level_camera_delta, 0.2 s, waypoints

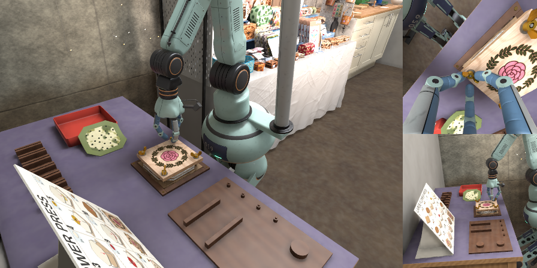R -96 494 746, 0 100 0, -55 0 -83, 20, tips 0 -18 146, 17 9 147, -16 9 147. Base. Camera 560, 1 54 84, 100 -1 0

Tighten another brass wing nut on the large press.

R500500501500517500499t500499500i498500500m500500500 B499500500
